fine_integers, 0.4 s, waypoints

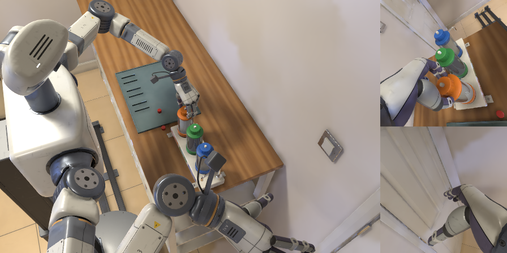R 434 -503 667, 88 0 -48, 6 -99 12, 96, tips 15 -12 123, 21 106 124, 4 106 125, -13 107 122, -28 104 102. L 499 178 185, 0 1 -100, -26 97 1, 48, tips 15 -15 125, 24 -78 126, 7 -79 126, -10 -40 66, -21 -39 60. Base. Camera 183 -637 1269, 23 54 -81, 93 -37 1
43444,-50345,66652,26384,1710,15635,9600,1494,-1202,12307,2112,10564,12424,394,10633,12533,-1255,10668,12163,-2812,10437,10222,49887,17811,18501,4141,-31130,-144,4819,1458,-1519,12450,2414,-7798,12560,665,-7878,12554,-971,-3989,6615,-2141,-3893,5976,0,0,0

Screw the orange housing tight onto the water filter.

43509,-50400,66610,26392,1702,15627,9600,1492,-1200,12307,2112,10562,12425,393,10631,12533,-1256,10666,12164,-2812,10435,10223,49772,17581,18404,12319,-28843,-32,4832,1461,-1500,12450,2413,-7815,12562,656,-7856,12561,-975,-3986,6606,-2123,-3890,5986,-3,1,0
